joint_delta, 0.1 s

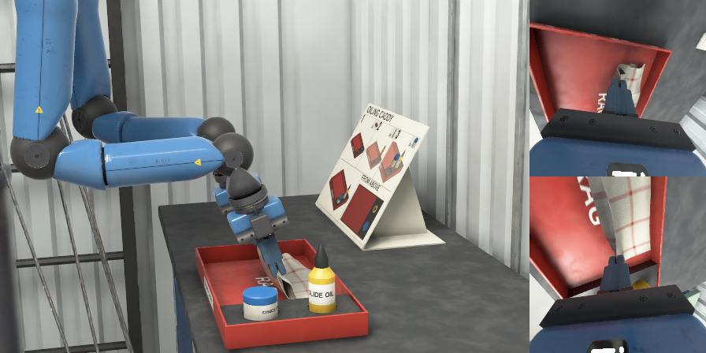R joints 4 -15 108 1 -73 87, 411 -233 75, 33 0 -94, 94 -1 33, 2. L joints -44 0 93 -14 -79 -46, 413 -30 75, 33 1 -94, 94 0 33, 2. Torso joints 845. Base. Camera 127 -1664 557, 18 96 -21, 98 -19 -3

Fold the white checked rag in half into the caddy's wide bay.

R506451495504561493500 L464465498491533541499 B500500500
